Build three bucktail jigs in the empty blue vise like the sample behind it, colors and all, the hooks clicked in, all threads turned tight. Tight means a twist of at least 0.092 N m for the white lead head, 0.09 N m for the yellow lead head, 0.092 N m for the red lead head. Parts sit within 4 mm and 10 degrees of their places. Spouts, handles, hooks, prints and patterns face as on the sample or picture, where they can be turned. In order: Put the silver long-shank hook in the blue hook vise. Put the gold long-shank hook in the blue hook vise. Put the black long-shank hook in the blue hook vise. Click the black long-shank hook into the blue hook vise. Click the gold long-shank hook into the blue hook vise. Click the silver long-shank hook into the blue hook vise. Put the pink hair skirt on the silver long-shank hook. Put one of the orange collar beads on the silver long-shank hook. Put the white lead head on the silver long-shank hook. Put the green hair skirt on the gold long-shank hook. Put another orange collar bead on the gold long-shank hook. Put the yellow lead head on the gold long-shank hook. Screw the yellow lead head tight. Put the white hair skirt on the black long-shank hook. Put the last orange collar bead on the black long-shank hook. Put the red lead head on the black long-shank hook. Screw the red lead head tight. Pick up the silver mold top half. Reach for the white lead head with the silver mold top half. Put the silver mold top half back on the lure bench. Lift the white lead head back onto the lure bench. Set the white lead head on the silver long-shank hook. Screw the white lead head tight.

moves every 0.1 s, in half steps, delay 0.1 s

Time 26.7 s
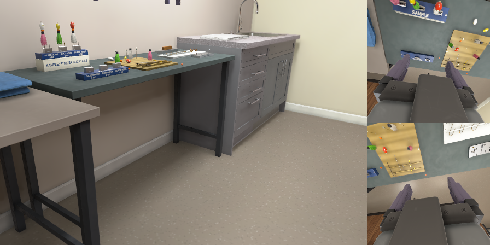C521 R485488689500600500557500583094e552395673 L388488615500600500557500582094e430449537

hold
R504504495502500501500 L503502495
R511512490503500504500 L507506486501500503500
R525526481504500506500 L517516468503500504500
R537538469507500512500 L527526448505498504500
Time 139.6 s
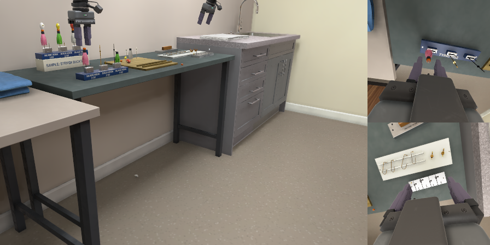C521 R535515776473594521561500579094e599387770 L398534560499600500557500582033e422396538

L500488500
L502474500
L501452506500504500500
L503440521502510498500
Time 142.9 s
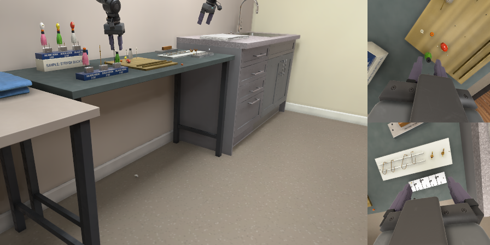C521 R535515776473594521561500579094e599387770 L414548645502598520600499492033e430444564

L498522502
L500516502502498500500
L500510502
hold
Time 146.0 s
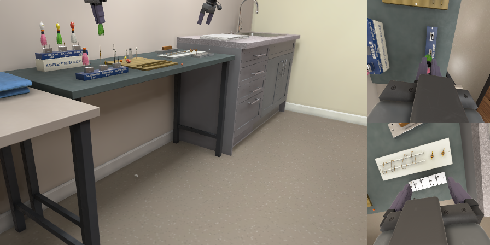C521 R535515776473594521561500579094e599387770 L410511582514598516575500434012e416375542

L502522484
L499520496500502500500
L498512500
hold
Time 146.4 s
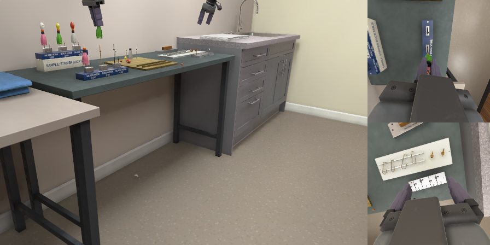C521 R535515776473594521561500579094e599387770 L410515577514598515571500430012e416377541

hold
hold
hold
L500510500
L500524500
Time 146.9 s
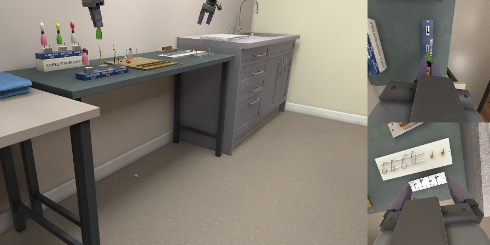C521 R535515776473594521561500579094e599387770 L410516577514598515571500430012e416378541

L500538498
L500548498500498500500
L500556500
L500558502
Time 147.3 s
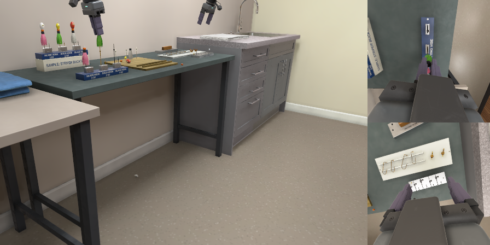C521 R535515776473594521561500579094e599387770 L410525576515598515572500430012e419387539

L500546500
L500528500
L498518500
L498514500
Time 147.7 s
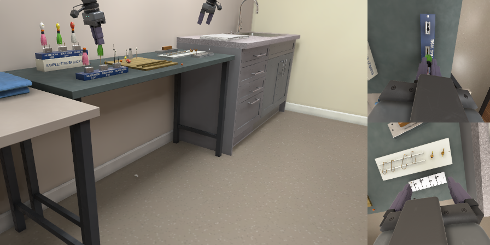C521 R535515776473594521561500579094e599387770 L410534577515598515572500430012e422399538

L500508500
hold
hold
hold
L500510500
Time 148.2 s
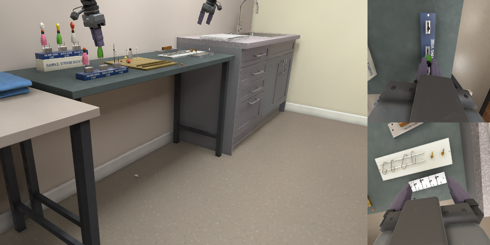C521 R535515776473594521561500579094e599387770 L410535577514598515572500430012e423401538

L500520500
L502524500
L500522500
L500512500
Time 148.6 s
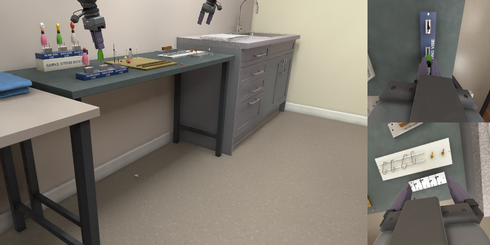C521 R535515776473594521561500579094e599387770 L410539577515598515572500430012e424405539

L500504500
hold
hold
L500500500500500500520
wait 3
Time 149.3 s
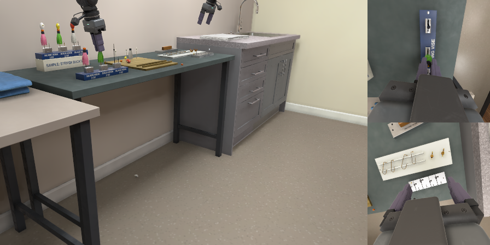C521 R535515776473594521561500579094e599387770 L410541577514598515572500430012e424407539

hold
hold
hold
hold
L500486500
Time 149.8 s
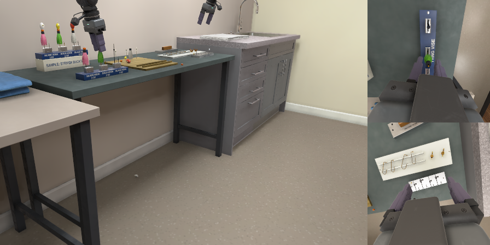C521 R535515776473594521561500579094e599387770 L410541577514598515572500430032e424407539

L499470504500502500492
L498454516500506502500
L503446540499512504500
L505460569499520506500
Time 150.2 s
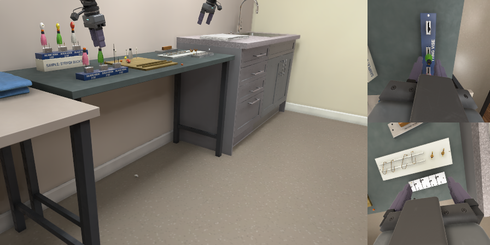C521 R535515776473594521561500579094e599387770 L410534578514598515570500429031e422401538

L506480594499526506500
L509496607499528506500
L507502608498528508500
L507508606498528508500
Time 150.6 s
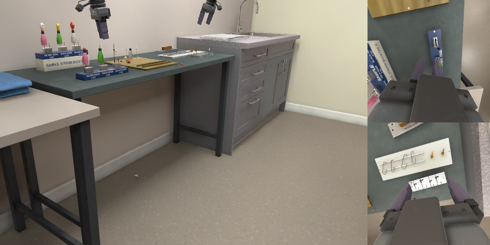C521 R535515776473594521561500579094e599387770 L411529597512599511556503417024e422406540

L507510606498528508500
L507514606498528508500
L505518606497528505500
L507522604497526505500
